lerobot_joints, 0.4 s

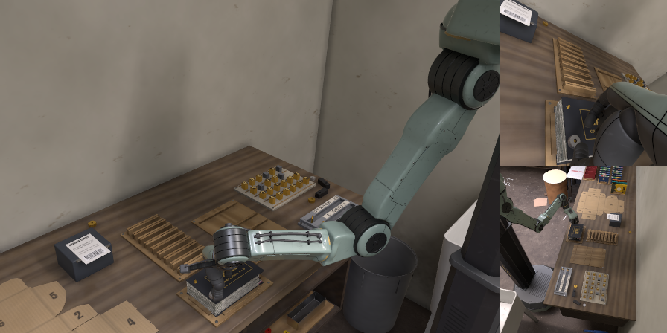R joints -78 23 82 -39 -109 90, 311 491 77, 0 0 -100, 92 -39 0, 16, tips 22 32 129, 23 81 130, 8 52 89, -13 48 79. Torso joints 756. Base. Camera -426 928 899, 71 -52 -48, -57 -82 3
{"j1.pos": -78.1, "j2.pos": 23.0, "j3.pos": 81.8, "j4.pos": -38.6, "j5.pos": -108.7, "j6.pos": 89.6, "grip.pos": 14, "thumb_x.pos": 22.0, "thumb_y.pos": 31.7, "thumb_z.pos": 128.5, "index_x.pos": 22.9, "index_y.pos": 81.1, "index_z.pos": 130.3, "middle_x.pos": 8.4, "middle_y.pos": 52.3, "middle_z.pos": 88.9, "ring_x.pos": -13.2, "ring_y.pos": 48.2, "ring_z.pos": 79.4, "t1.pos": 756.4, "forward.pos": 0.0, "left.pos": 0.0, "turn_left.pos": 0.0}

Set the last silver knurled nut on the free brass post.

{"j1.pos": -78.1, "j2.pos": 22.1, "j3.pos": 86.0, "j4.pos": -39.2, "j5.pos": -108.6, "j6.pos": 83.9, "grip.pos": 14, "thumb_x.pos": 21.5, "thumb_y.pos": 31.5, "thumb_z.pos": 128.5, "index_x.pos": 22.5, "index_y.pos": 81.0, "index_z.pos": 130.7, "middle_x.pos": 8.3, "middle_y.pos": 52.3, "middle_z.pos": 89.0, "ring_x.pos": -13.2, "ring_y.pos": 48.2, "ring_z.pos": 79.7, "t1.pos": 756.4, "forward.pos": 0.0, "left.pos": 0.0, "turn_left.pos": 0.0}
